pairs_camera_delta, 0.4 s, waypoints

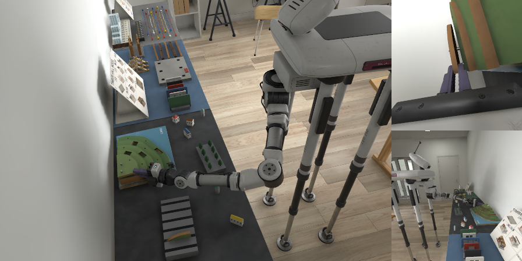R -264 185 1315, -95 -9 31, 14 74 66, 9. Base. Camera 1084, -8 -73 -68

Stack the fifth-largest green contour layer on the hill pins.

position x=+0 y=+0 z=+1 rotation rx=+0.0 ry=+0.1 rz=+0.0 grip=+15 | base forward=+0 left=+0 turn_left=+0.0
